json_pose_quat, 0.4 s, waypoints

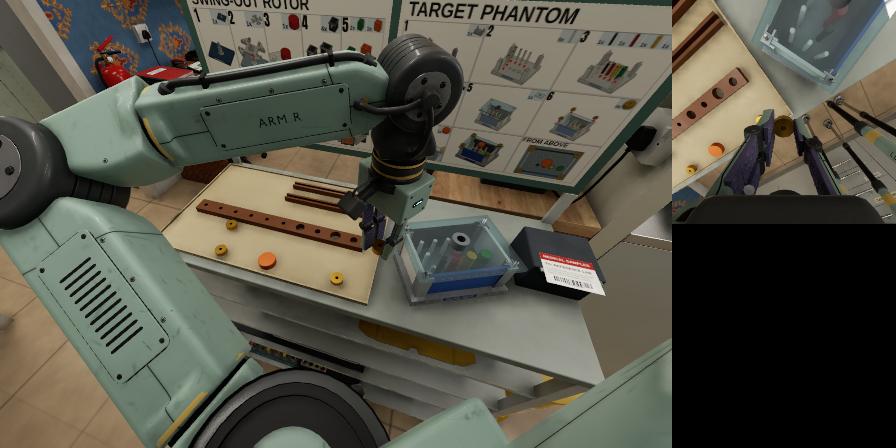R 447 -204 1013, 1 0 -100, -97 -26 -1, 24. Base. Head -23 47. Camera 229 -31 1347, 63 -27 -73, -39 -92 0
{"arm": {"position": [0.447, -0.204, 1.013], "rotation": [0.002, -0.793, 0.609, -0.002], "gripper": 0.024}, "base": [0.000, 0.000, 0.000], "head": [-0.401, 0.821]}

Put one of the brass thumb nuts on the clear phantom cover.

{"arm": {"position": [0.429, -0.229, 1.026], "rotation": [0.001, -0.937, 0.348, -0.001], "gripper": 0.015}}
